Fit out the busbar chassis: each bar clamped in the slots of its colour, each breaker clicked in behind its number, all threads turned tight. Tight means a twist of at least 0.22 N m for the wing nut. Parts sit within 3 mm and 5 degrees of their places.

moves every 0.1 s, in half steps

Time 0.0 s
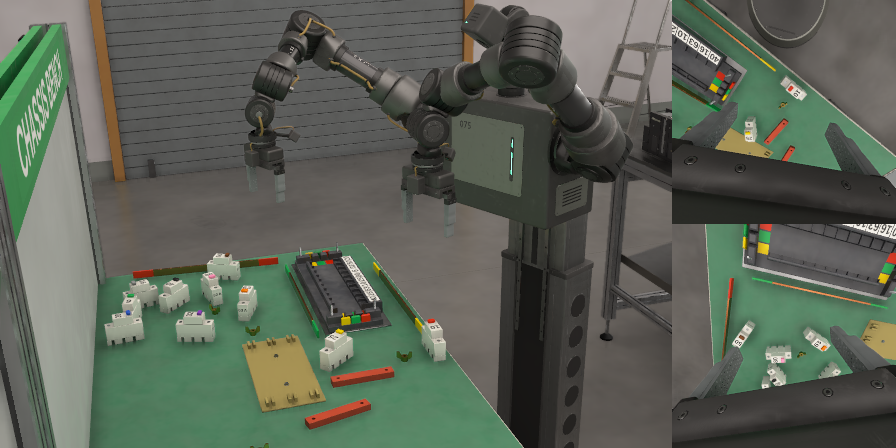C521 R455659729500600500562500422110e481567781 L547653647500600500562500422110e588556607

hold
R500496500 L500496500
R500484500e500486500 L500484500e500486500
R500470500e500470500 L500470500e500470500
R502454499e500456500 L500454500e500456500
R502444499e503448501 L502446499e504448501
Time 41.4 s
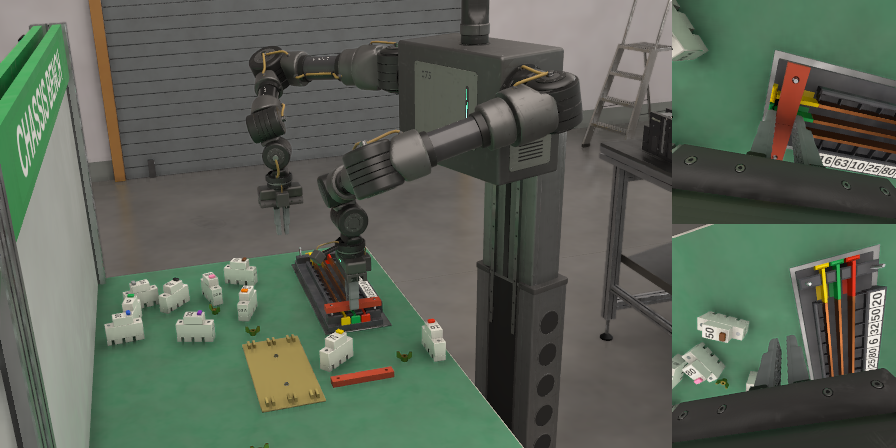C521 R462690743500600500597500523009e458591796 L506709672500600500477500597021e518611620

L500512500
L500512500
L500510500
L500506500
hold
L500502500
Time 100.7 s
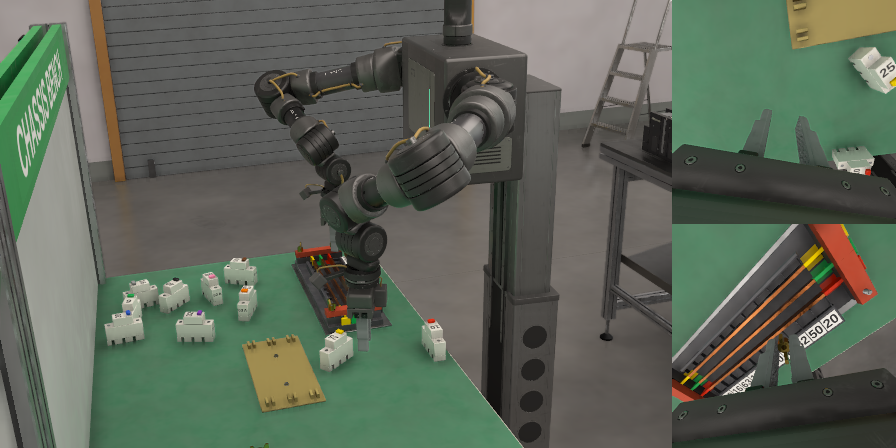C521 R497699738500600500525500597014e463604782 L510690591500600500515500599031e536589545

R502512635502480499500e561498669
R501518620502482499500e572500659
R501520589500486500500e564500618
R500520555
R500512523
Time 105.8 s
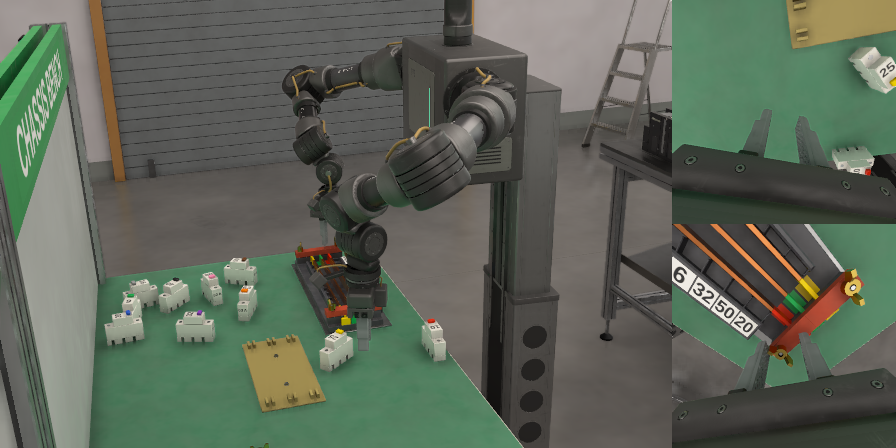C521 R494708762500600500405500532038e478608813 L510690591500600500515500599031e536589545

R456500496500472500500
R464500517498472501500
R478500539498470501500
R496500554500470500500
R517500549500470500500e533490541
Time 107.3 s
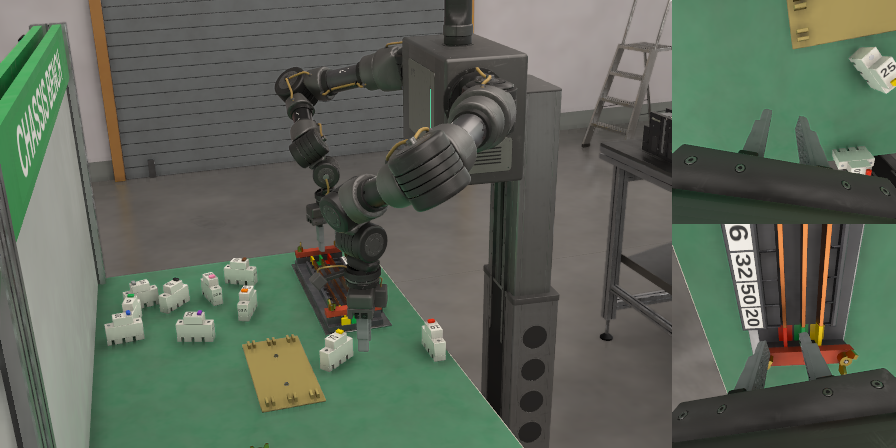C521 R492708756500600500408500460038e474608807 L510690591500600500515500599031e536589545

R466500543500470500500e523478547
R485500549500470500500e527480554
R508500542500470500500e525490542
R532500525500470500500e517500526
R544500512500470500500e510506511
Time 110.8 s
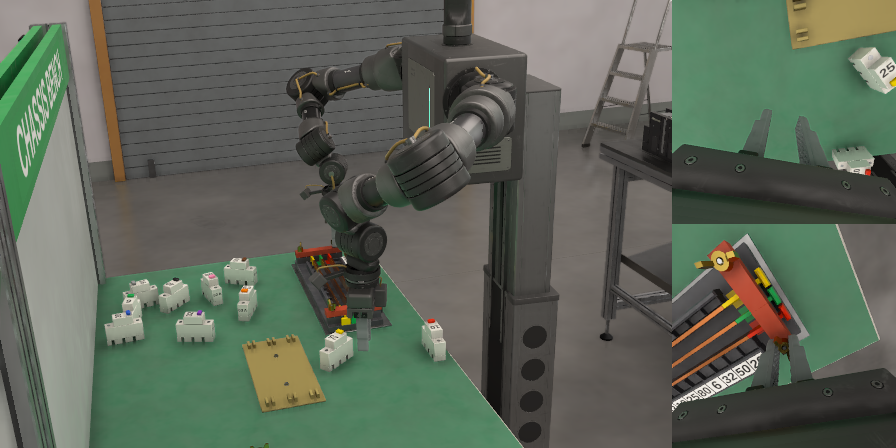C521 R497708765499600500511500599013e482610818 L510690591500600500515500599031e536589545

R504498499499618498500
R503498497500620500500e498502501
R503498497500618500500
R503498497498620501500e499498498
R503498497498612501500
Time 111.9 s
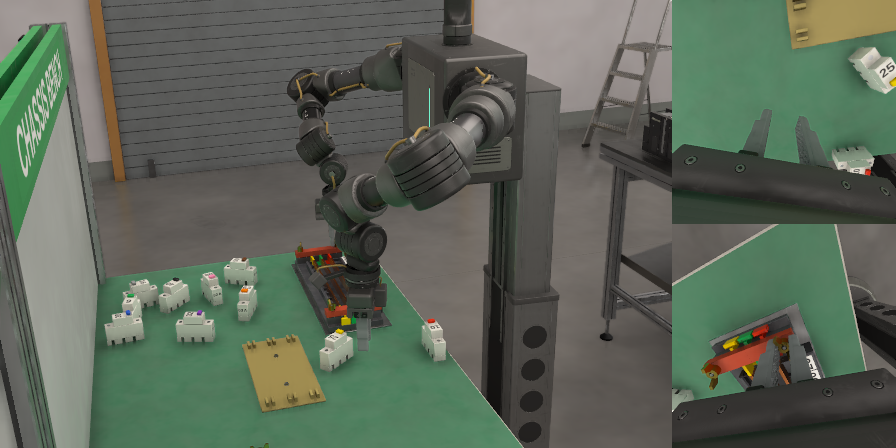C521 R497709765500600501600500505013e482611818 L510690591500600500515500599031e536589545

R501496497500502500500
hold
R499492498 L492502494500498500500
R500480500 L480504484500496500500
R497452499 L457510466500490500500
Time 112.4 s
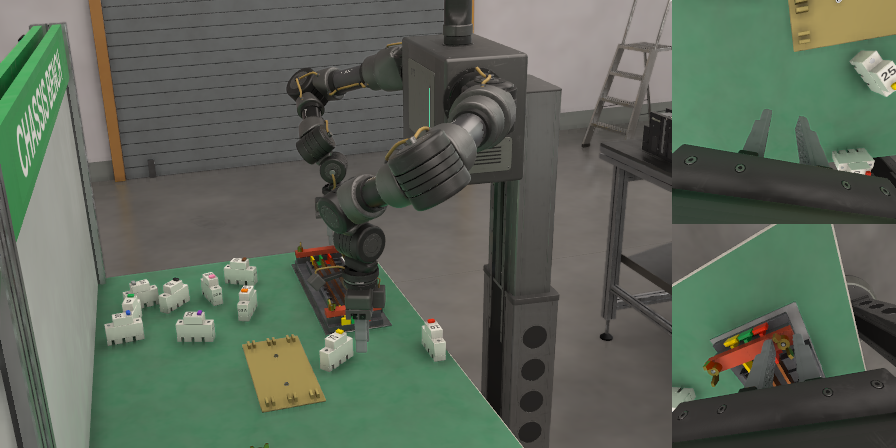C521 R497707765500600501600500504023e481610817 L509690590500600500514500599031e536589545

R493418498 L427518443500484500500
R480400496 L404524423500478500500
R466404495500498500500e485418499 L392526413500474500500
R449432492e489432499 L386526410501472502500
R432472492e494460500 L382524410501472502500
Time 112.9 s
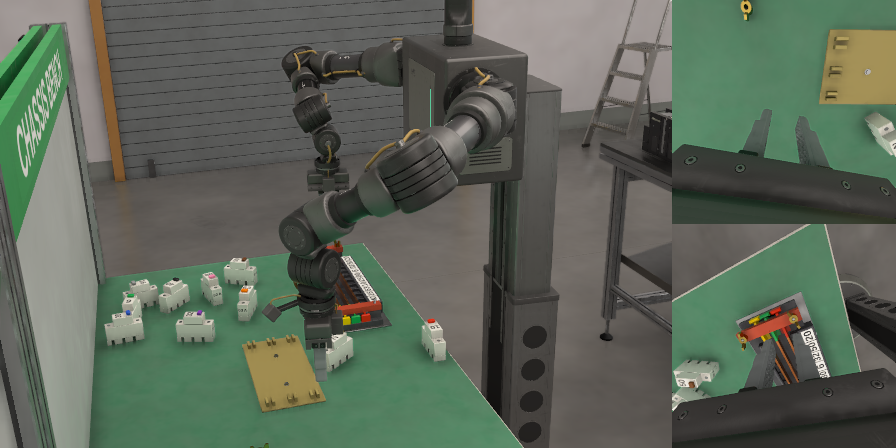C521 R491686764499600500600501505023e478594818 L486696572501600501495499600031e530591548

R436506492499498498500 L385524413498474501500
R456526494 L389524418498476501500
R480526496 L408522430498480501500
R494516500 L436514450499486503500
L465508472499492503500
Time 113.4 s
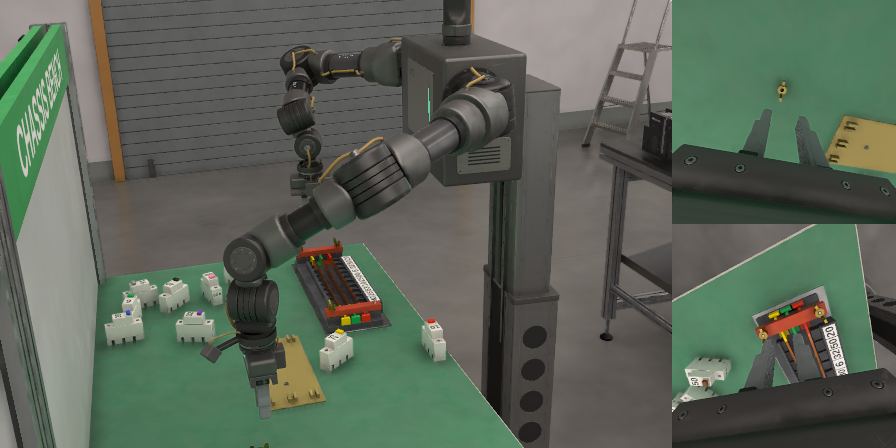C521 R482690762501600500600499506023e478595817 L462701554501600501477499597031e514598560

L485502488
L497500497
hold
R500500500
hold
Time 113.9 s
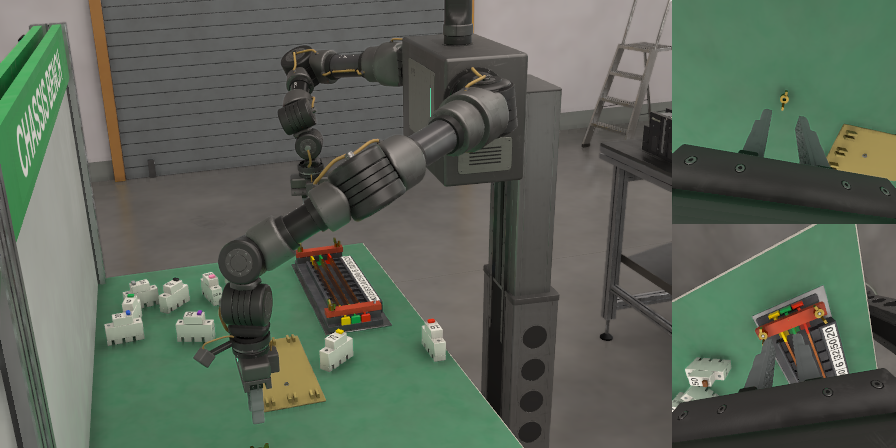C521 R482690762500600500600500506023e478595817 L461702552500600500475500597031e512599561

hold
L500520500500498500500
L501542502
L501572502499498498500
L498588501
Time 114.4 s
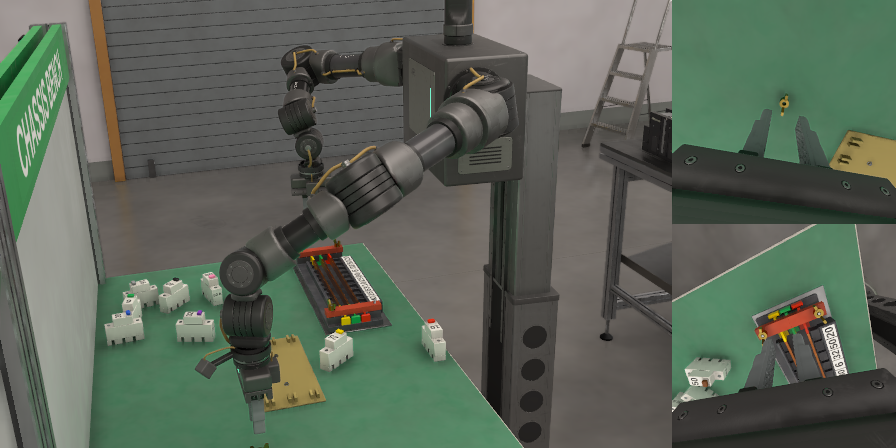C521 R482690762500600500600500506023e478595817 L461707552500600500474500597031e510604564

L500582500
L500560500
L500528500
L501510502
hold
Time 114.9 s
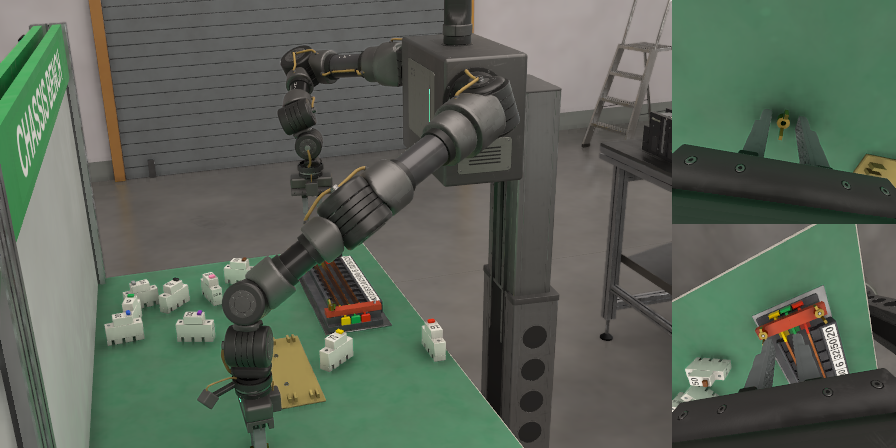C521 R482690762500600500600500506023e478595817 L460722553501600500474500597031e507615571

L502500499500500500476
L499500498
hold
hold
hold
hold
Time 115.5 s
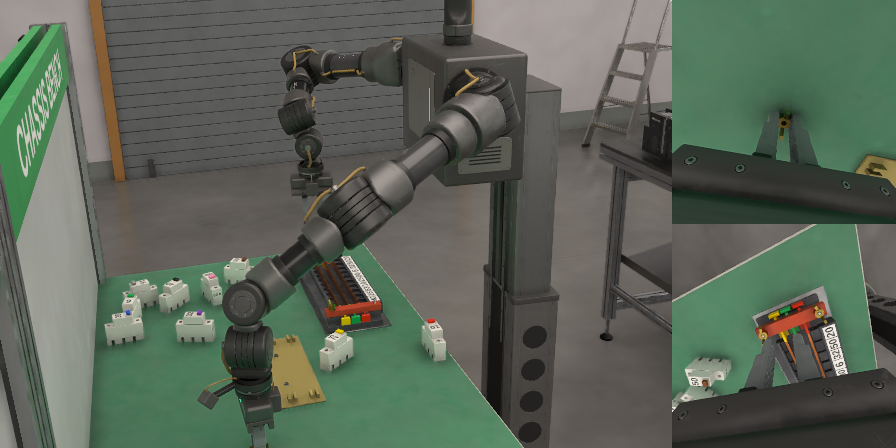C521 R482690762500600500600500506023e478595817 L460722552501600500474500597014e507615572

L501482502
L502460506
L508424516501504502500e526424447
L519400536501508502500
L534400569500516500500
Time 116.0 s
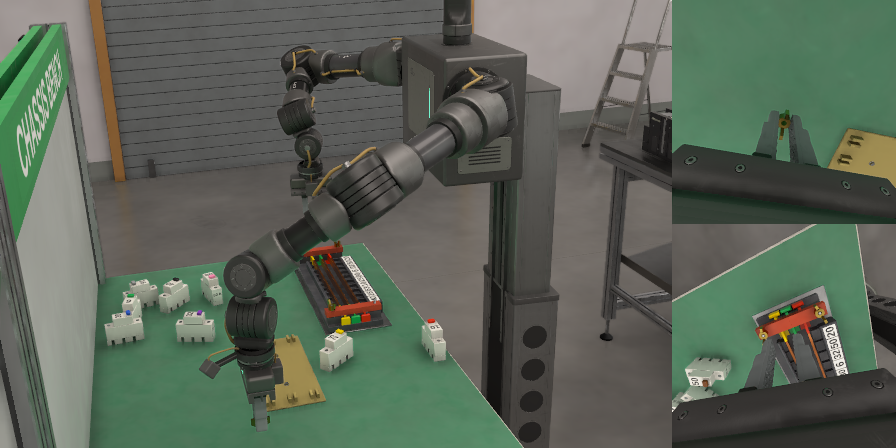C521 R482690762500600500600500506023e478595817 L462707557499600500477500597014e512603563

L550422601499524498500
L560454623501532497500
L563480635502534499500
L564496637502534499500
L565502638501534497500e475502519
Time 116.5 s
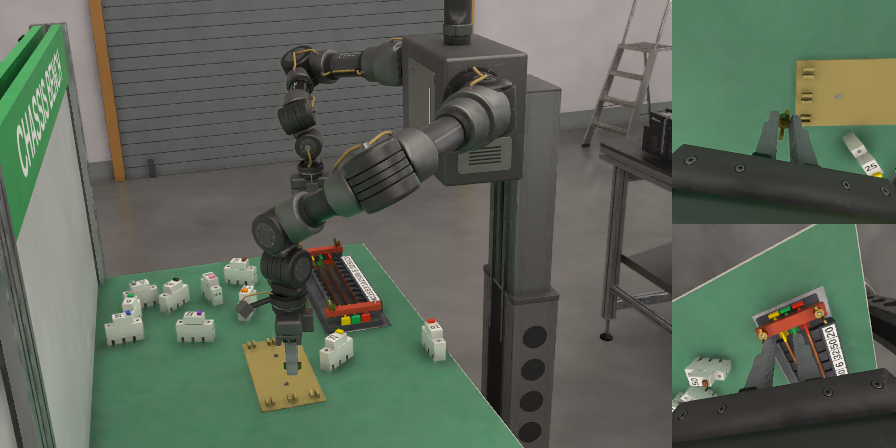C521 R482690762500600500600500506023e478595817 L477698587499600500503500600014e518594556

L565500638501536497500e462504530
L565500638500536500500e451508542
L566500636500534500500
L567502638501534497500
L564502637501534497500
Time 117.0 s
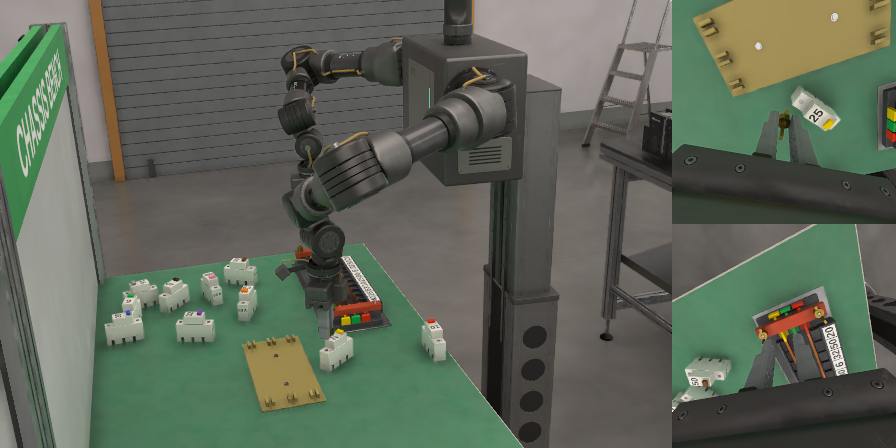C521 R482690762500600500600500506023e478595817 L493698620500600500532500595014e506597567

L564500637500534500500
L564500637500534500500e419528627
L563500635500534500500e423526645
L563500635499534498500e432526657
L563502635502532499500e447528664
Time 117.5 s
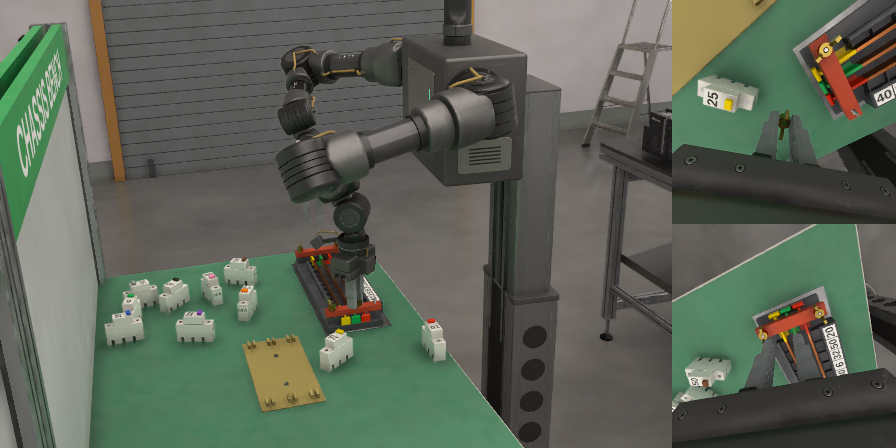C521 R482690763500600500600500506023e478595817 L508698654500600500558500581014e487604599

L562510629502532499500e462524672
L556518614500530500500e475512667
L539524582500520500500e493516621
L523528547500512500500e503524563
L510522518e505522520
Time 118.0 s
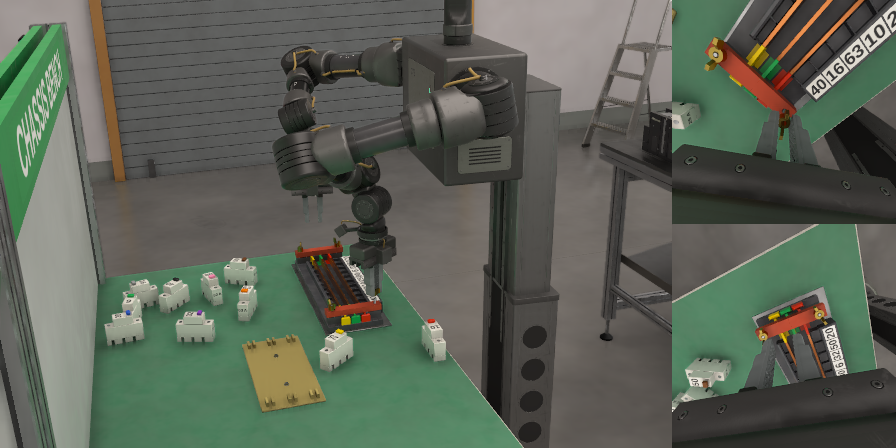C521 R482690763500600500600500506023e478595817 L519704675500600500572500569014e482609632

hold
hold
hold
hold
hold
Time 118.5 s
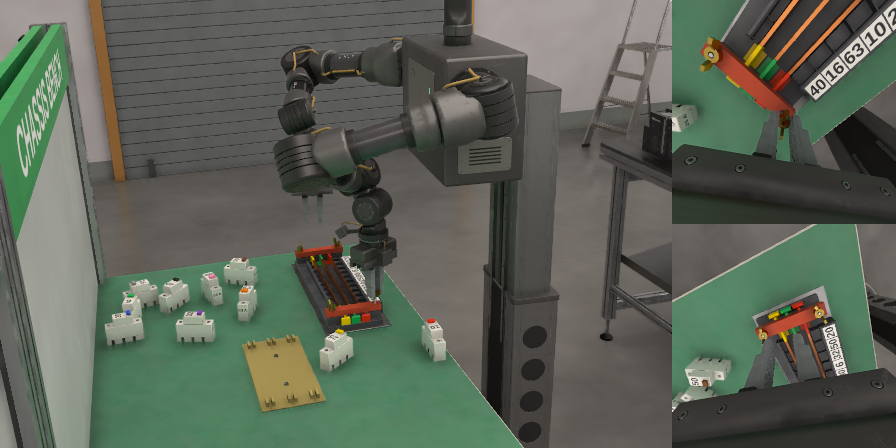C521 R482690763500600500600500506023e478595817 L519704675500600500572500569014e483610633

L500502500
L500504500
L500508500
L500512500
L500516500
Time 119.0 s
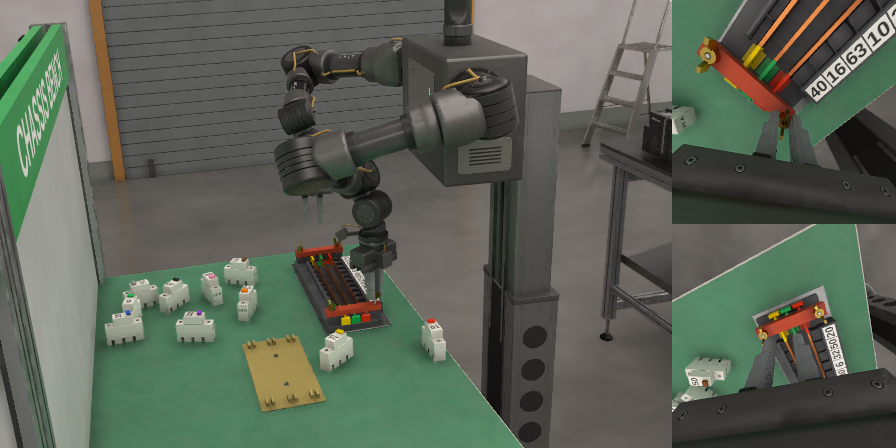C521 R482690762500600500600500506023e478595817 L519706675500600500572500569014e483611633

L500516500
hold
L503504501
hold
hold
L500500500
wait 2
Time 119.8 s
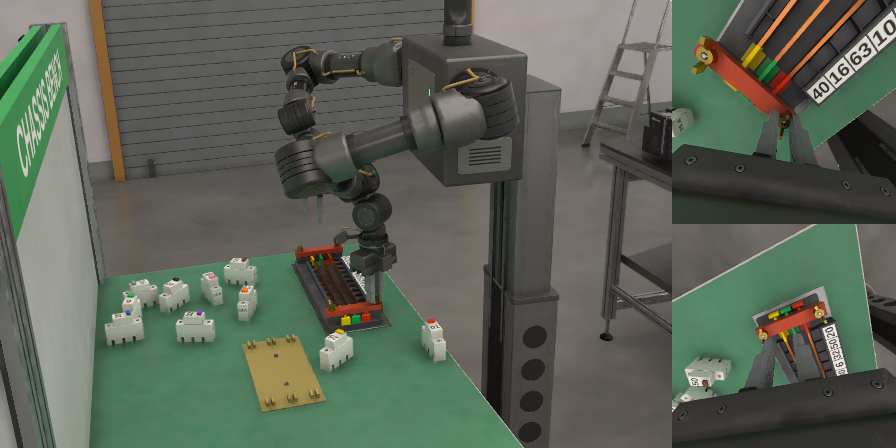C521 R482690762500600500600500506023e478595817 L519708675500600500572500569014e483613632

hold
L500500500500500500524
hold
hold
hold
hold
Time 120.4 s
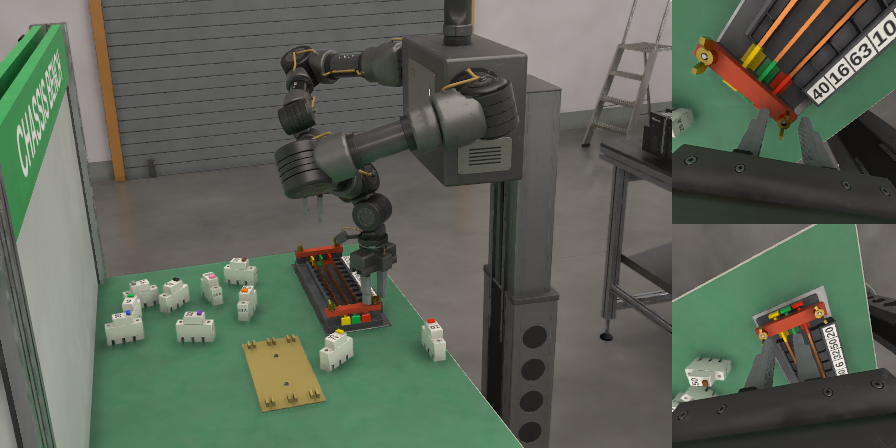C521 R482690762500600500600500506023e478595817 L519708675500600500572500569038e483613632

hold
L504498494500496500500
L511496482500484500500
L514496468500476500500
L509498459500470500500
L498500456500470500500
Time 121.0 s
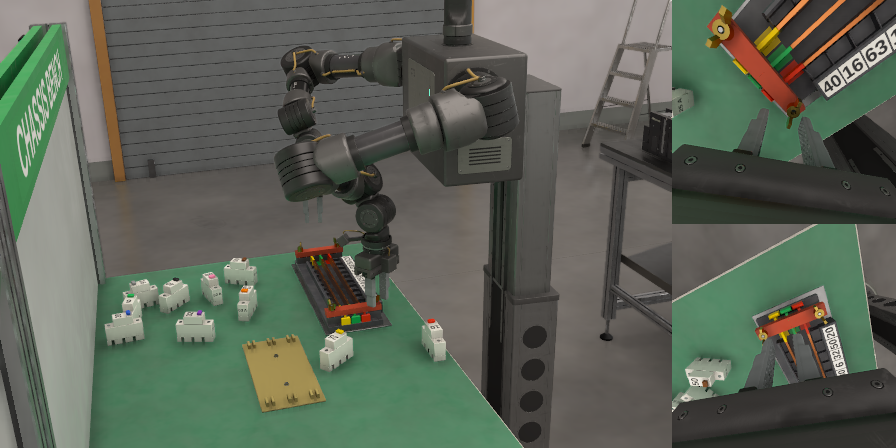C521 R482690763500600500600500506023e478595817 L521707670500600500562500578038e484613628

L483500464500470500500
L469500477500470500500
L451500498500470500500
L450500520500470500500
L464500536501470502500
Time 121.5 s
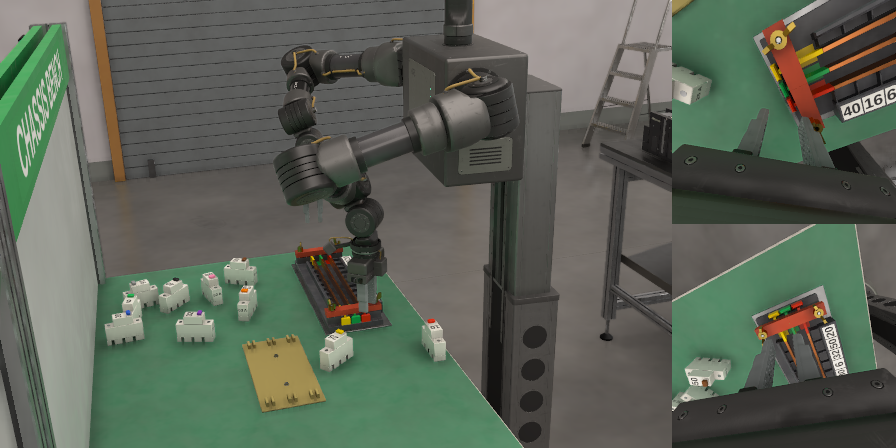C521 R482690762500600500600500506023e478595817 L513707666500600500540500592038e484612619

L491498541500470500500
L516500539500470500500
L536498530500470500500
L560500513500470500500
L568500494500470500500
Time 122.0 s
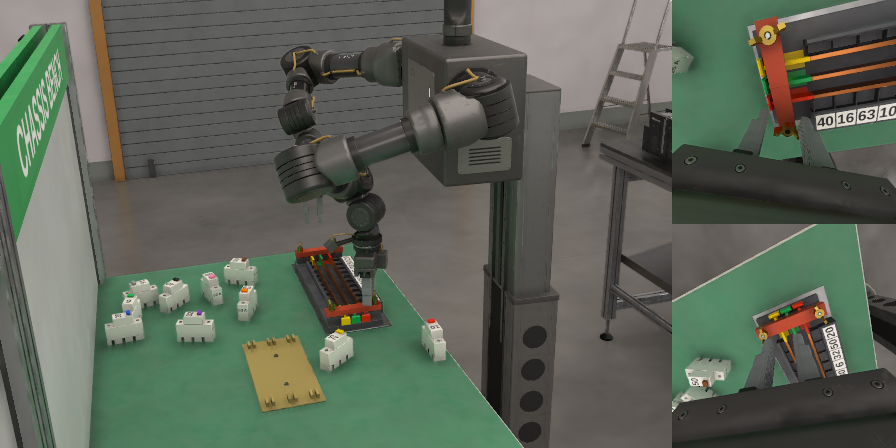C521 R482690763500600500600500506023e478595817 L517707673500600500515501599038e484614629

L557500476502470499500e507516508
L534500465500470500500
L511500458500470500500
L489500462500470500500
L460502469500470500500
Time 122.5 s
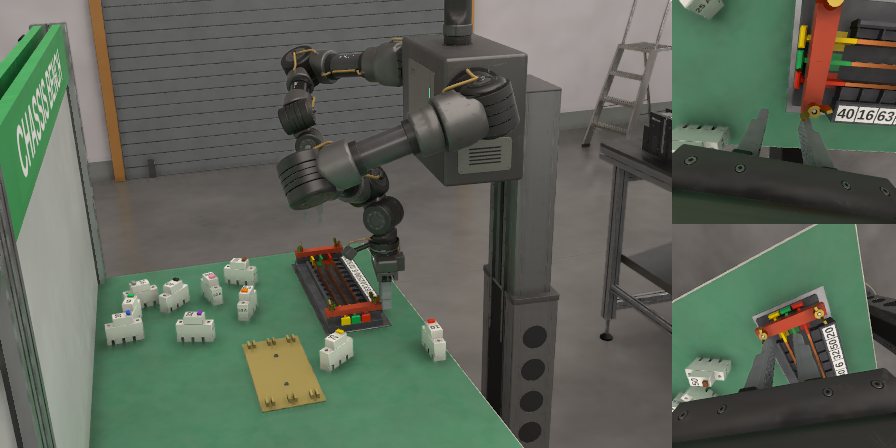C521 R482690763500600500600500506023e478595817 L524707667500600500492500600039e485616625

L447500487500470500500
L451500506498470501500
L471500527500470500500
L489500542500470500500
L510500547500470500500
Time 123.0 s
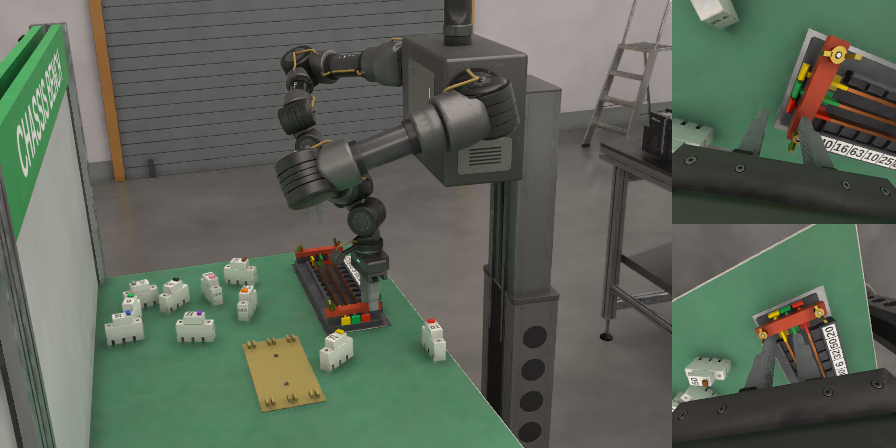C521 R482690762500600500600500506023e478595817 L515707668500600500465500594038e485615622

L539500546500470500500e496502573
L558500533500470500500e496496580
L561500513500470500500e498500562
L547500490500470500500
L533500472500470500500
